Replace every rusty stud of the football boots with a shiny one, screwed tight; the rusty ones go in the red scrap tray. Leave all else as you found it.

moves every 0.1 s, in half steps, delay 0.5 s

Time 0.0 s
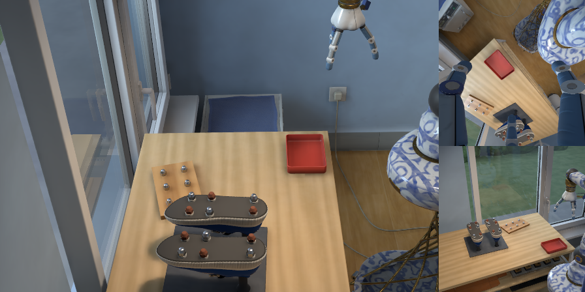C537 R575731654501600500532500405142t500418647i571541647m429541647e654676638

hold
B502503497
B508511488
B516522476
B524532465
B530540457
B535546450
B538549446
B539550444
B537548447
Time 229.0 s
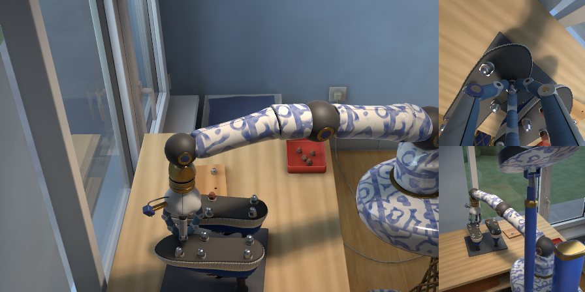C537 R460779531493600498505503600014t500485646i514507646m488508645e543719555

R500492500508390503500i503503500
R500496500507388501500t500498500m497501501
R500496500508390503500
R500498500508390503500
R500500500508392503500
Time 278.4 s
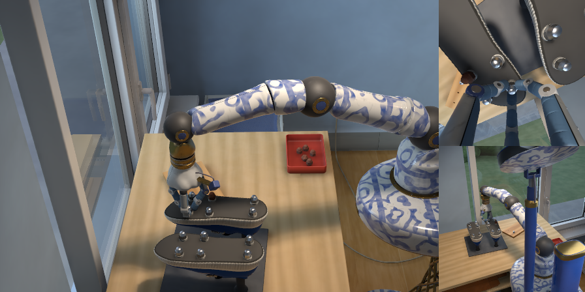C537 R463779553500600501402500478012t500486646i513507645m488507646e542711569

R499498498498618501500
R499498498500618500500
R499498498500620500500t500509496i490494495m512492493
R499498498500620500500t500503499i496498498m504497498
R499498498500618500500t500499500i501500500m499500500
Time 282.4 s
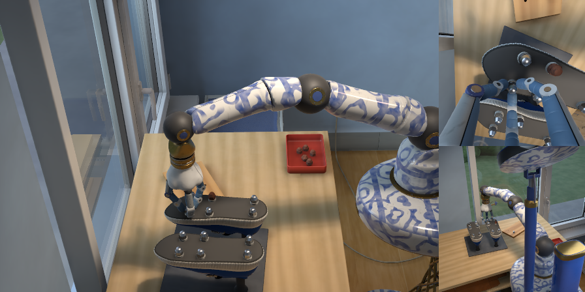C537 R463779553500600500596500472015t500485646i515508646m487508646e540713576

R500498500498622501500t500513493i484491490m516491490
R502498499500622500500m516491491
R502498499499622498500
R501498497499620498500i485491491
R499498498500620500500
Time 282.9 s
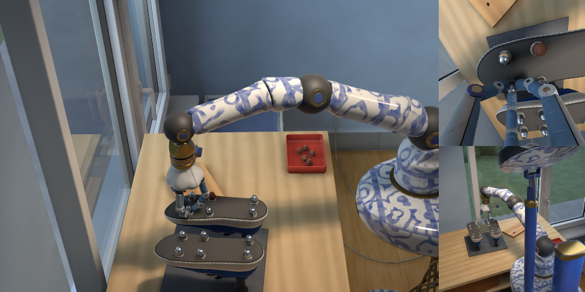C537 R463779553500600500557500418013t500486646i513508646m487507646e541712574

R499498498500622500500
R499498498498622501500
R499498498498620501500
R501498497500620500500
R499498498500620500500
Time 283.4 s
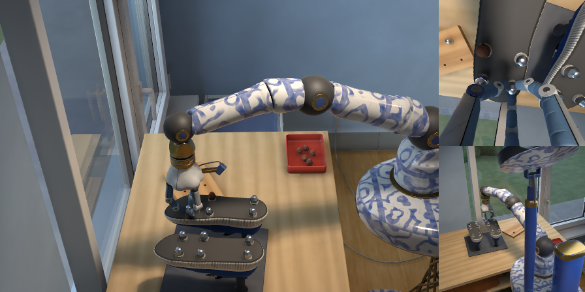C537 R463779553500600500441500419013t500486646i513507646m488507646e542712571

R499498498500622500500
R499498498498620501500
R499498498498620501500
R499498498500622500500
R499498498500620500500
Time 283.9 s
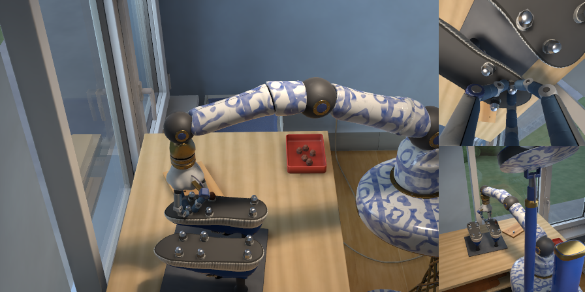C537 R463779553500600500400500506013t500486646i513507645m487507646e542711568

R499498498500620500500t500510495i490493494m513494493
R499498498500620500500t500503499i497497498m505498498
R499498498501622502500t500499500i501500500m499500500
R500498500501622502500t500498500i501500500m499500500
R500500500500604500500t500497500i501500500m499500500
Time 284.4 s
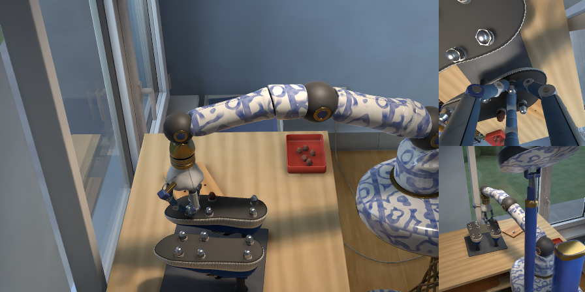C537 R463779553500600500473500596013t500486646i512508645m487507646e543712564

R500498500500524500500t500497500i501501500m498500500
R502496499500440500500t500495500i504503499m495502499
R503494501500400500500t500495500i505503499m495502499
R501494502500390500500i504502500m496502500
R499496503500388500500t500498500i502501501
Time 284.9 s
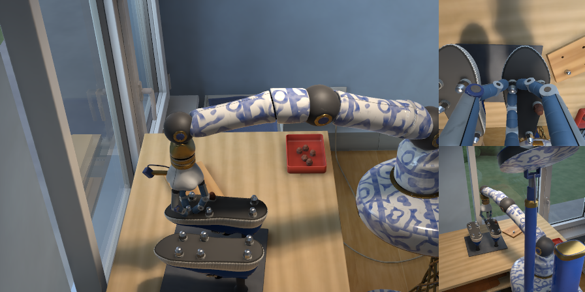C537 R463779553500600500566500575017t500484646i515509646m485509647e543712562

R500498500500390500500
R500500500500390500500
R501500502500390500500
R501500502500390500500
R500498500500390500500
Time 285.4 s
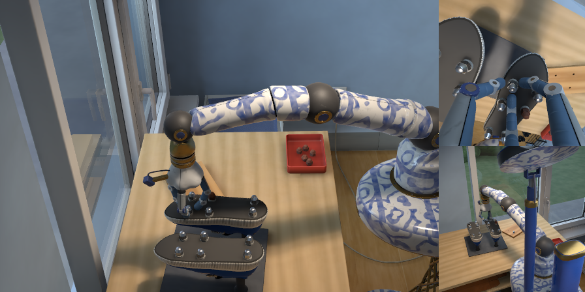C537 R463778553500600500511500599029t500478646i520511646m480511646e543712563

R500498500500390500500
R500500500500388500500
R500500500501390502500
R500502500501390502500
R500504500500390500500
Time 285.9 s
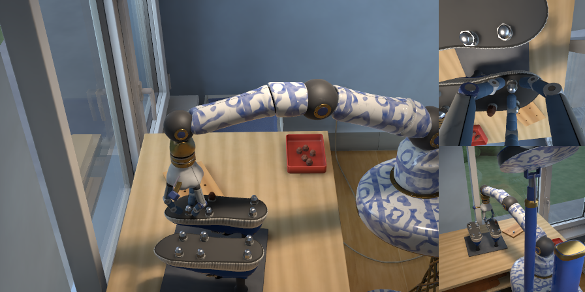C537 R463778553500600500421500561029t500478646i520512646m480511646e543711566

R501506502502392499500t500502500i498499500m502499500
R500504500502390499500t500504500i496498500m504498500
R500502500500396500500i496498500m504498500
R500502500500434500500t500504500i496498500m504498500
Rt500504500i496497500m504498500
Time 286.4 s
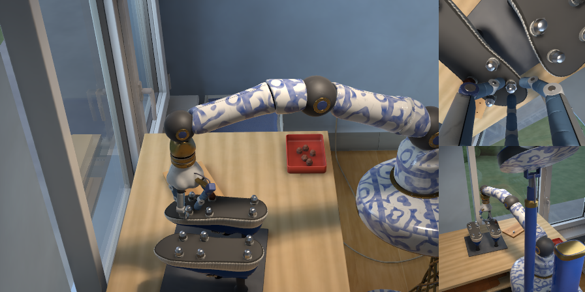C537 R463778553500600500411500455029t500478646i520512646m480511646e542711570

Ri496497500m504498500
Ri497498499m503498499
R500498500500508500500t500506497i492495495m509495495
R500498500500544500500t500514493i483490489m518490489
R500500500498584501500t500519489i477487483m523487483
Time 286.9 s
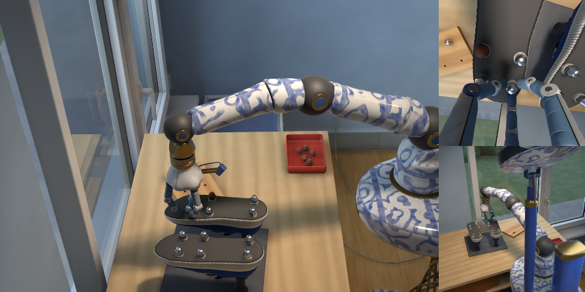C537 R463779553500600500460500408020t500482646i516509647m484509647e542712571

R500498500498606501500t500519488i476487482m523486482
R502498499500610500500t500520488i475487482m523486482
R502498499500610500500
R502496499500608500500
R502496499498608501500
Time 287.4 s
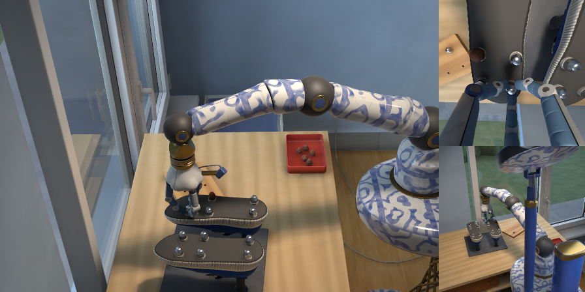C537 R463780553500600500434500425012t500485646i512506645m489507645e542711571

R501496497498608501500
R501496497500610500500
R501498497499608498500
R501498497498608501500
R502498499498608501500
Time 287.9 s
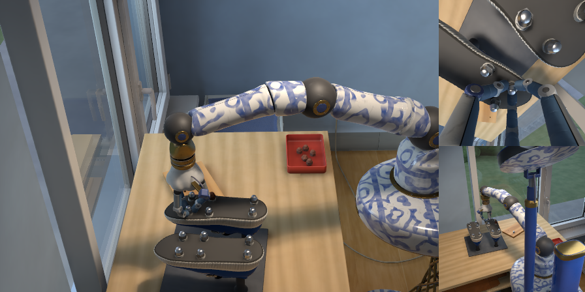C537 R463780553500600500401500516011t500486645i512507645m489507645e543711568

R501496497500608500500
R501498497500610500500
R501498497500610500500m523484482
R501498497500604500500
R501498497500584500500
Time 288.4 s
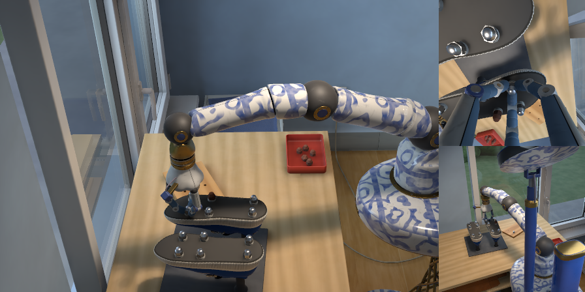C537 R463780553500600500452500587011t500486645i512507645m489507645e543711565

R502498499498562501500
R502498499498550501500
R502498499500548500500i474489482m520482483
R501498497500548500500
R500498500500548500500i472491482m518481484
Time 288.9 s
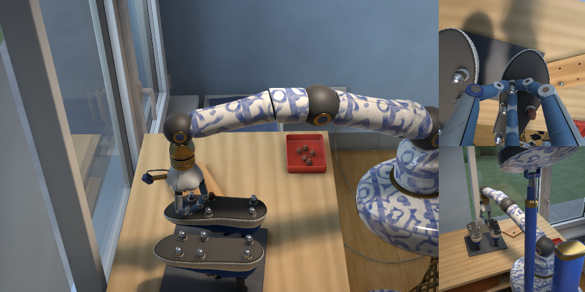C537 R463780553500600500545500589011t500486645i512506645m489508645e543712562

R500498500500548500500i471491481
R500498500500544500500
R500498500500528500500i470493481m516479484
R500500500500498500500
Rt501519489i468496481m513477485
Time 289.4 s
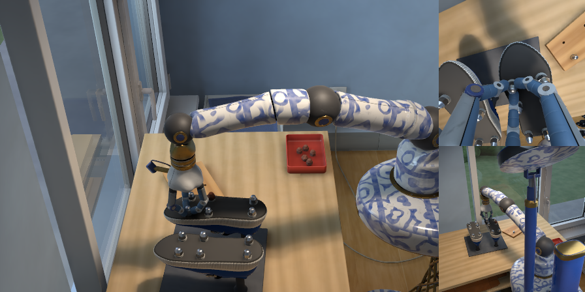C537 R463780553500600500581500559012t500486645i515504645m492509644e544712561

hold
Rt501519489i467496481m513476485
hold
Rt501517490i470494482m514479485
R500498500500494500500t500508496i485498494m507492495
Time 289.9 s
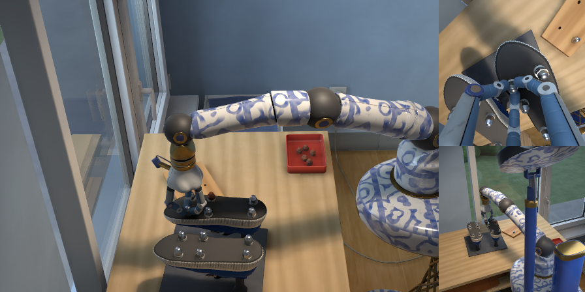C537 R463780553500600500591500542012t500486645i516503645m493510644e544713560

R500498500500482500500t500499500i500500501m501500500
R500500500499484498500i501500500m499500500
R500500500t500498500i501500500m499500500
R501490502500508500500t500498500i501501499m498500499
R501478502500518500500t500496500i502502499m497501499
R511462508500518500500i503502499m496502499
R519450517500510500500i502503500m494502501
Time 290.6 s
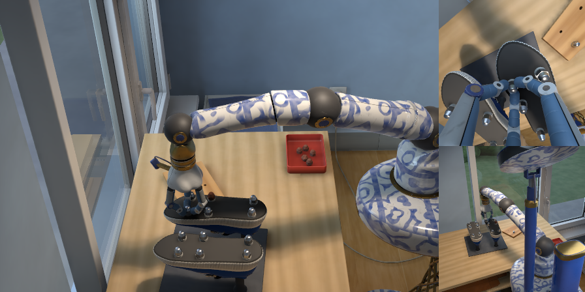C537 R463779553500600500587500550015t500485645i517504646m492511645e543713560

R538456533500506500500t500498501i501504501m493500502
R555476547t500498501i500504501m494499502
R555496547500502500500t500497501i500504501m496499501
R545504539500502500500m497500501
R529506524
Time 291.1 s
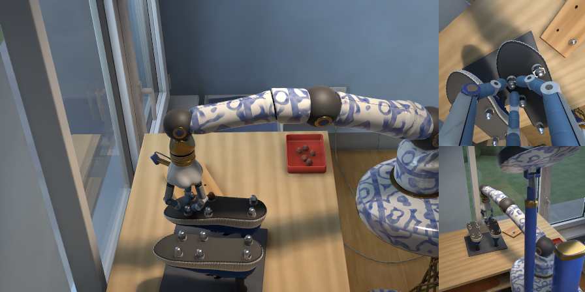C537 R463775553500600500591500542021t500481645i520505645m489512644e544711561

R514502511i500501500
R504500503m499500500
R501500502
hold
hold
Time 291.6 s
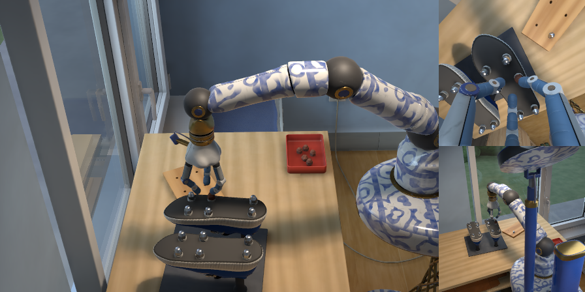C537 R475770564499600499592501539028t500478646i520511646m482512646e556694562

R500500500
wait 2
R501514502
R500530504500502500500
R500534504
R498530501t500502500i498499500m502499500
R500524500t500508500i493496500m507496500
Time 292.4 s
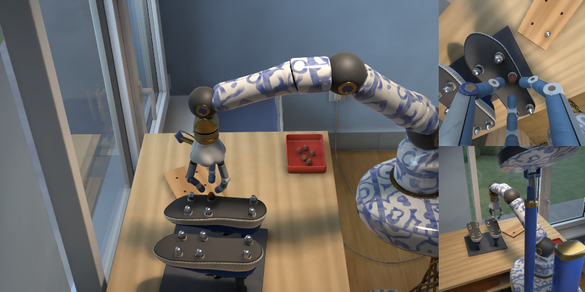C537 R477771565500600500592500539030t500477646i520512646m480512646e557692562

R500516500t500505500i497498500m503498500
Rt500506497i491495496m508495496
Rt500502500i498499500m501499500
R500500500t500503501i497499501m503498501
Rt500501500i499499500m502499500
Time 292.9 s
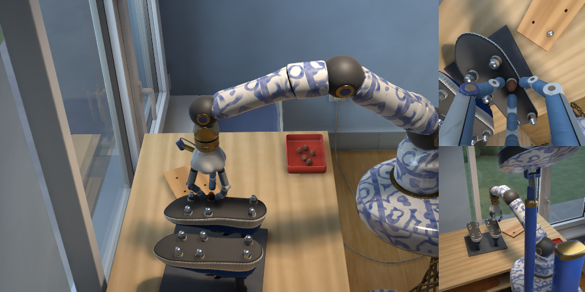C537 R477778566500600500592500538028t500478646i519511646m481511646e556694562

Rt500509494i487493492m514492491
Rt500517489i478487484m523487483
R500498500500492500500t500520488i476486482m525485481
R500498500500454500500t500518489i477487483m524486482
R500498500500412500500t500516491i480489486m521488485
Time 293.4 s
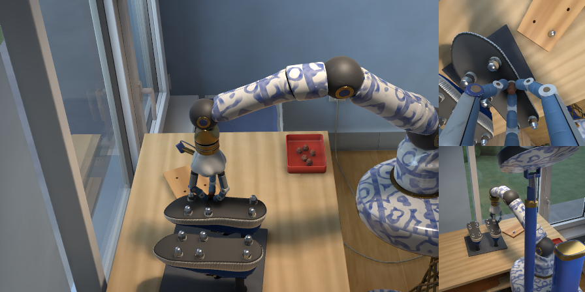C537 R477779566500600500592500538015t500484647i513508646m486508647e555694562

R500496500500390500500t500512494i487491491m518492489
R502496499500386500500t500514492i487487490m523493486
R504498498500384500500t500516491i486484488m527492484
R504498500500386500500t500518489i482483485m528490481
R503496501500386500500i480486484
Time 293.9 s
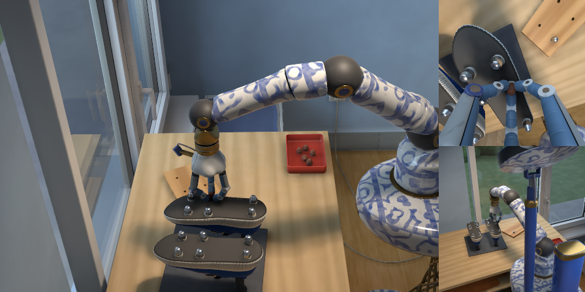C537 R477780566500600500581500558011t500486645i510508644m486505645e555694563

R500496500500386500500i478487484m523487483
R500496500500388500500i477488484
R500496500500386500500
R501496502498386501500
R501494502498386501500
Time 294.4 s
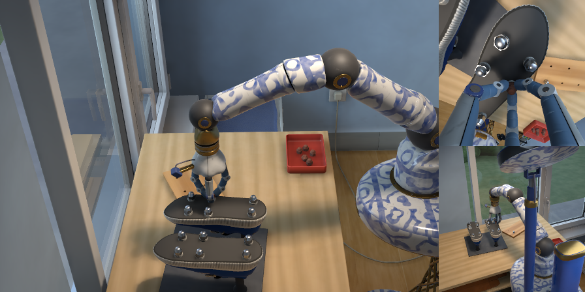C537 R477780566500600500479500598011t500486645i512506645m489508644e554693570

R501494502500388500500
R501494502500386500500
R501494502500388500500
R501494502501386502500
R501494502501388502500m523486482
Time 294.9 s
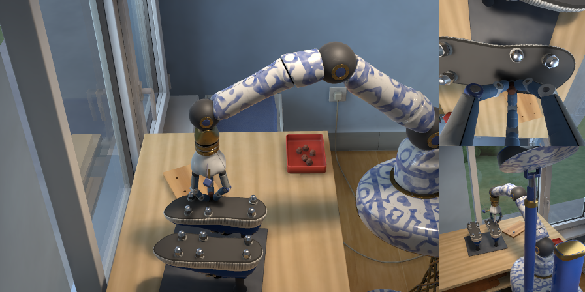C537 R477780565500600500408500540011t500486644i512506645m489508644e554692575

R501494502500386500500
R501494502500386500500
R501494502500386500500
R501494502501386502500
R501494502501386502500t500514492i483491489m518488487
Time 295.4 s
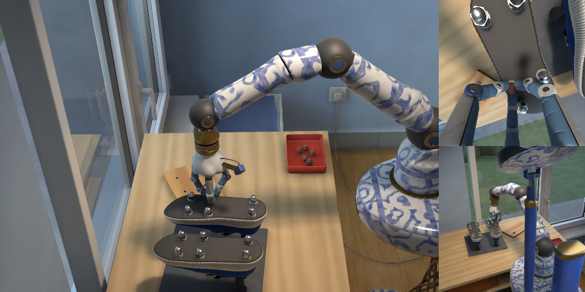C537 R477780565500600500419500441011t500486644i512506645m489508644e553693581

R501494502500388500500t500505498i494497497m506496497
R501494502500386500500t500499500i501500500m500501500
R501496502498386501500t500499500i501500500m500501500
R501496502498402501500t500498500i502500500m499501499
R500496500500482500500t500498500
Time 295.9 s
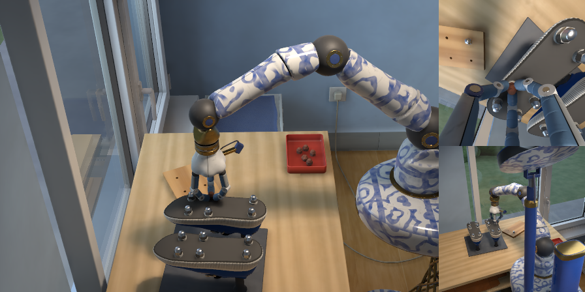C537 R477779565500600500512500401011t500486644i512506645m489508645e552694587

R502496499502570499500t500497500i502500500m499501499
R502494499500612500500t500498500i502500499
R500494500500620500500i502501500m498501500
R500496500500622500500t500497501i503502501m497501501
R499498498499620498500t500497501i503503501m497501501
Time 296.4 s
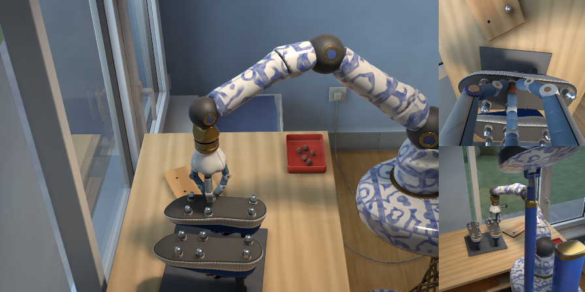C537 R477779566500600499586499449018t500484645i514508646m485510646e551697594

R502500499499620498500t500496501m497501501e503496483
R500500500500620500500i502502501
R500500500500622500500t500498501
R500500500499620498500m499500501
R500500500499620498500
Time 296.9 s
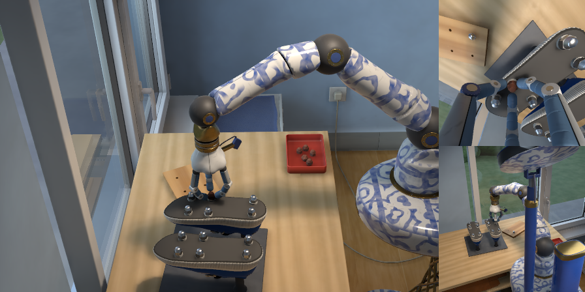C537 R477778566500600500501500400023t500480645i517509646m483511645e552694588

R500498500500620500500
R500498500500620500500
R500500500500622500500
R500500500500622500500
R502500499500620500500
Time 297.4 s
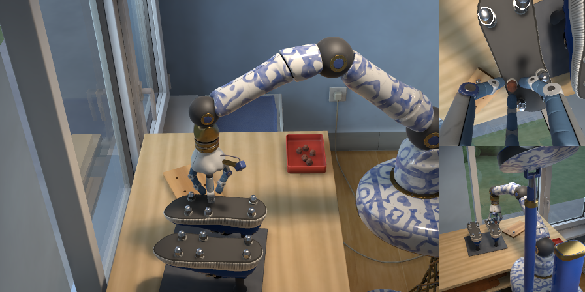C537 R477778566500600500406500465030t500477647i520512647m480511647e553692581

R503500501500620500500
R500500500500622500500
R500500500500622500500
R500502500500620500500
R500504500500618500500
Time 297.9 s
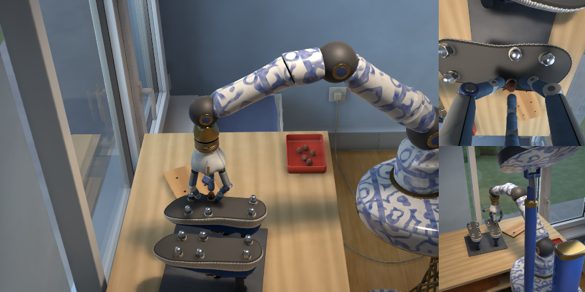C537 R477778565500600500428500569030t500477647i520512647m480511647e555692574

R500506500500620500500t500503500i497498500m503498500
R500504500500620500500t500505500i496497500m505497500
R500502500500612500500t500505500i495497500
R500500500500570500500t500505500i495497500m505497500
R500500500500528500500t500501499i498499499m502499499
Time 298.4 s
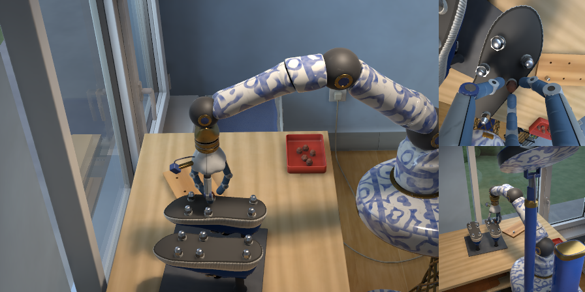C537 R477778566500600500520500598030t500477647i520512647m480511647e555692568

Rt500507497i491495495m509495495
Rt500513493i483490489m518490489
R500498500500490500500t500512494i485491491m517491490
R500498500500448500500t500511495i485491492m516491491
R500498500500406500500t500510496i486492493m514491492
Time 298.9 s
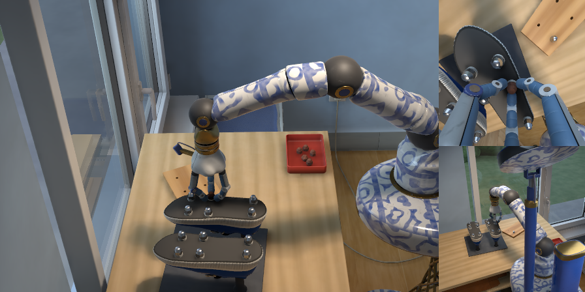C537 R477779566500600500588500547017t500483647i514508647m485508647e555694562

R500498500500384500500
R500498500500380500500t500511495i485492491m516491491
R500498500500380500500t500512494i484491490m517490490
R501498502498378501500t500513493i483491489m517490489
R501498502498378501500t500512494
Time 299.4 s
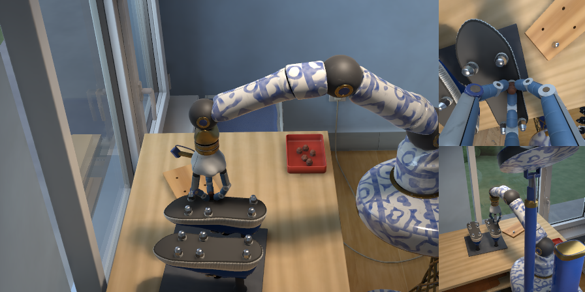C537 R477779566500600500574500567013t500485645i513507645m488507646e555694563

R501498502500378500500i484492490m517490490
R500498500500378500500
R501498502500378500500
R501498502500380500500
R501498502500380500500
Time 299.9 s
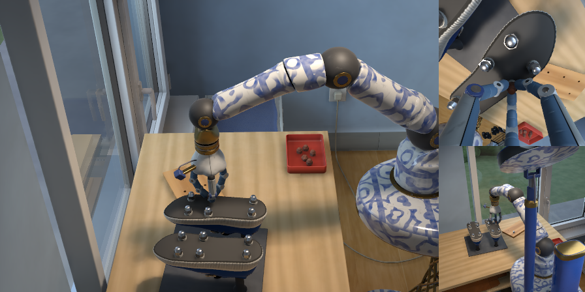C537 R477779566500600500462500592012t500485646i512507646m488507646e554692571

R501498502500380500500m515491490
R501498502500378500500
R501498502500378500500
R501498502500380500500
R501498502500380500500
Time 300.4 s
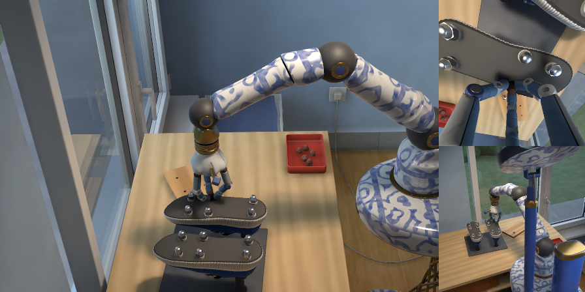C537 R477779565500600500400500506012t500485646i513507646m488507646e554692578

R501498502498378501500
R501498502499380503500e496506533
R501498502501378502500t500508496i488494493m512492493
R501498502500380500500t500503499i496498498m504497498
R500498500500380500500t500499500i501500500m501500500
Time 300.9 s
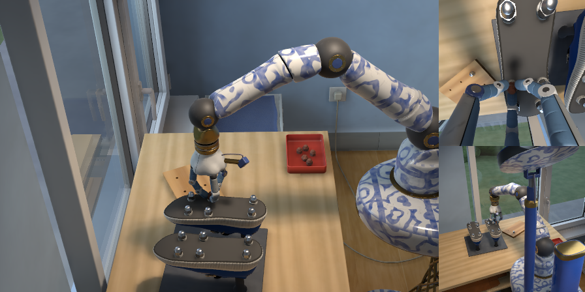C537 R477779565500600500442500419013t500486645i513507646m488508646e553693583

R500498500500380500500t500498500i501500500m500501500
R501498502501396502500t500498500i502500500m499501500
R501498502500478500500t500498500i502500500m499501499
R502496499500568500500t500495500i505502500m497503499
R501494497500610500500t500495500m496503499
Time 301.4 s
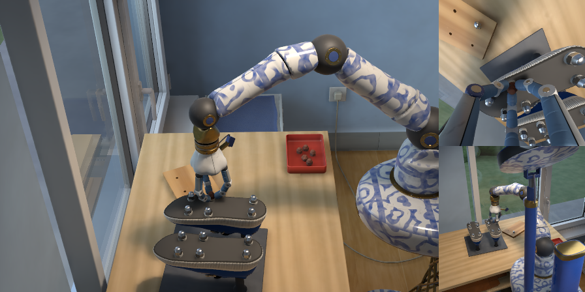C537 R477779566500600500557500418015t500485646i513508646m486508647e551696592

R502494499500620500500m496502500
R500496500499622498500t500498501
R499498498499622498500
R500498500500620500500i501501500
R500498500500620500500t500499500
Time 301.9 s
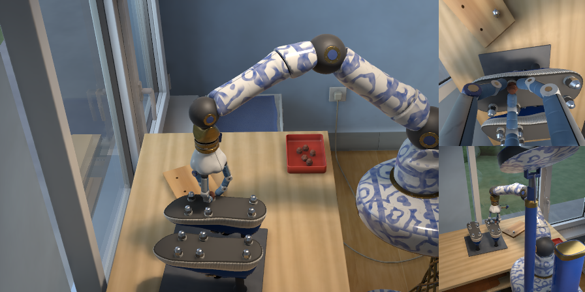C537 R477778566500600500563500423023t500481646i517510646m483510646e551696592

R500500500500622500500
R500500500500622500500
R500500500500620500500
R500498500500620500500
R500500500499620498500
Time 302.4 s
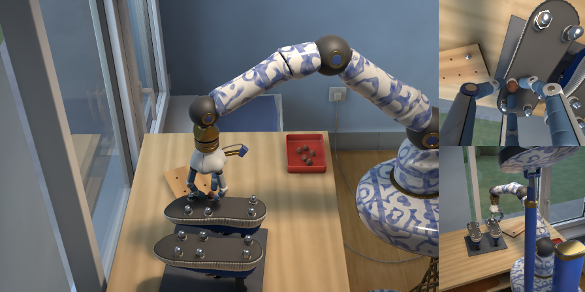C537 R477777566500600500449500414029t500478647i519511646m480512646e553693584

R500500500499622498500
R500500500500622500500
R500500500500622500500
R502500499500622500500
R500500500500620500500
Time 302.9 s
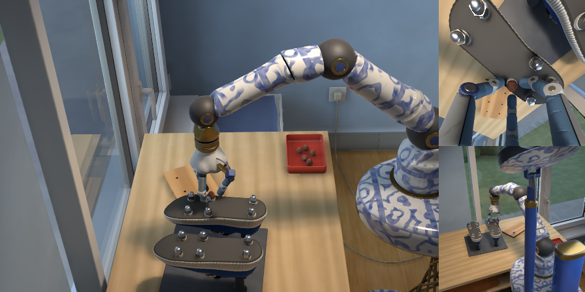C537 R477777566500600500400500497030t500477647i520512646m480512646e554692579

R500500500500618500500
R500502500500620500500
R501504502500622500500e502502481
R500506500500620500500t500503500i498499500m501499500
R500504500500618500500t500505500i497498500m503498500
